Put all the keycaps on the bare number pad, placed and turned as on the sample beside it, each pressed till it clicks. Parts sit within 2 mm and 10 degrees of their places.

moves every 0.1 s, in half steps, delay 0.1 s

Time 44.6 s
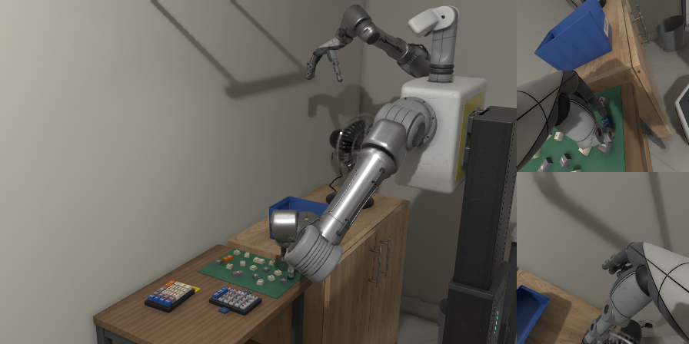C518 R560569748500600500420500560103t509490633i525612635m507613635r489613631e649556777 L529706641500600500482500402011t515469635i516430635m507453580r489457571e533639532

L497512507t501497500i500502500
L499508503t501494500i500505500
hold
Lt501494500i500505500
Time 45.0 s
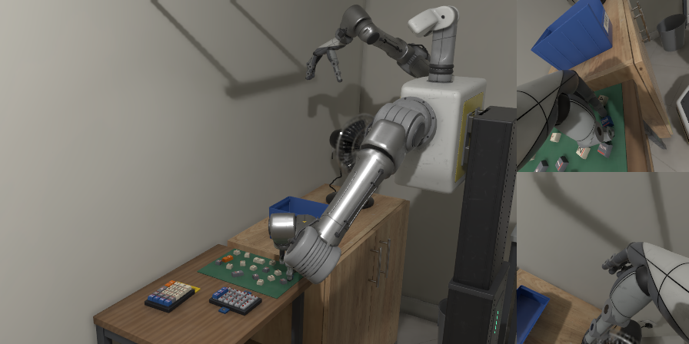C518 R560569748500600500420500560103t509490633i525612635m507613635r489613631e649556777 L528709643500600500482500402008t516467635i517431636m507453580r489457571e533640534

Lt501495500i501505500
Lt501496499i501504499m500500499
Lt501495498i501506498m500500497r500499498
L501498497m500500496r500500497
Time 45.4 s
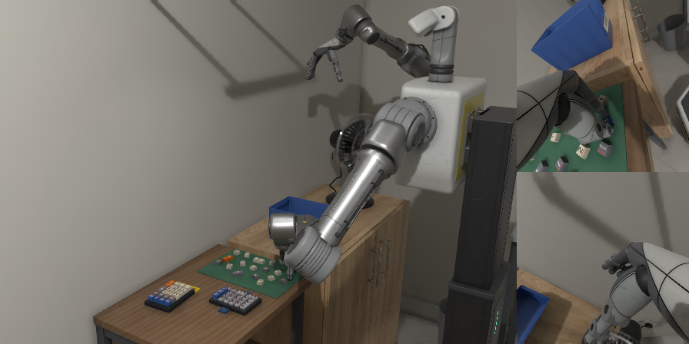C518 R560569748500600500420500560103t509490633i525612635m507613635r489613631e649556777 L528709643500600500482500402003t516463635i517434636m507453580r489457571e533640534

L502486499i500505498r500500497
L498472497500498500500m500500497r500500497
L478470488500486500500
L455478476500468500500i501504499m500500497r500499498
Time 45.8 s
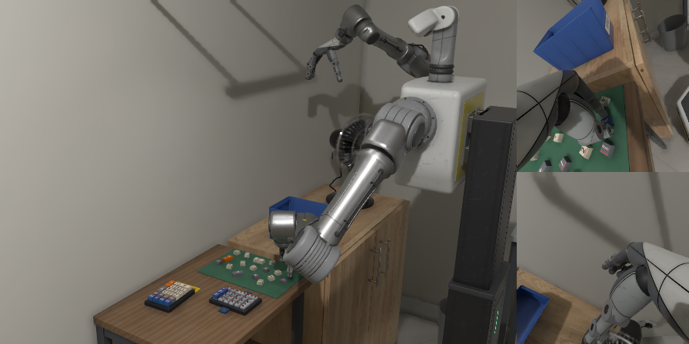C518 R560569748500600500420500560103t509490633i525612635m507613635r489613631e649556777 L528706643500600500483500401003t516464635i517435635m507453576r489457567e532639534

L421486459500444500500
L395490445500424500500
L381486437501414502500
L380482438499414503500
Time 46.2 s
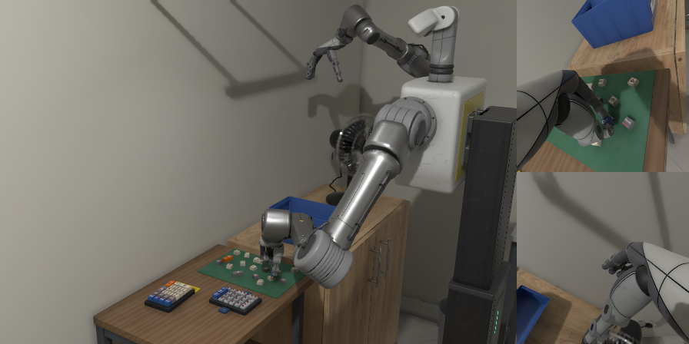C518 R560569748500600500420500560103t509490633i525612635m507613635r489613631e649556777 L512703635501600500522500402003t516463634i517435635m507453574r489456566e540640527

L383486440499418503500
L394494446499424503500
L424504460498444504500
L455510476498466504500
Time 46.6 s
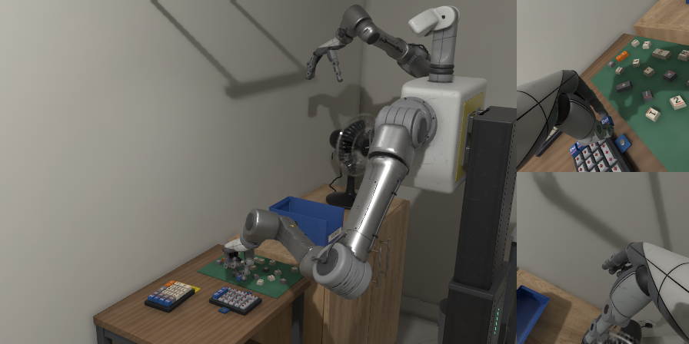C518 R560569748500600500420500560103t509490633i525612635m507613635r489613631e649556777 L486700623501600501573500432003t516463634i517435635m507453573r489456566e550648529

L479506489498482504500
L495502496
hold
hold
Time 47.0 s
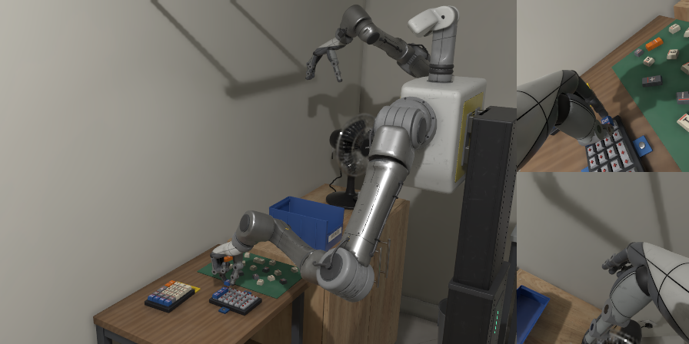C518 R560569748500600500420500560103t509490633i525612635m507613635r489613631e649556777 L480702619500600500584500445003t516463634i517435635m507453573r489456566e552652533

L503504501500498500500
L503508501500496500500
L503512501500496500500
L503512501
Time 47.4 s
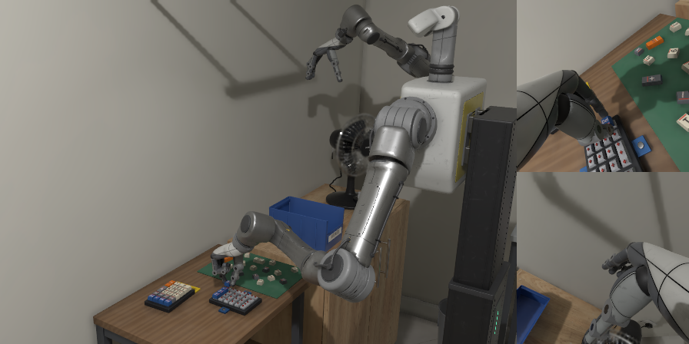C518 R560569748500600500420500560103t509490633i525612635m507613635r489613631e649556777 L480703620500600500584500446003t516463634i517435635m507453573r489456566e553653534

L503508501
L502504499t501496499i500503499m500500499r500500499
L502502499t500499500i500501500
Lt500501500i500499500m500500501r500500501
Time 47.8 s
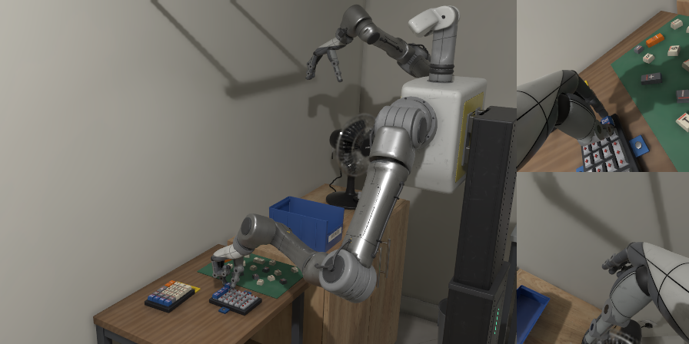C518 R560569748500600500420500560103t509490633i525612635m507613635r489613631e649556777 L480704620500600500585500447003t516463634i517435635m507453573r489456565e553653535

Lm500500501r500500501
Lt500502500i500499500
hold
Lt499504500i499497500
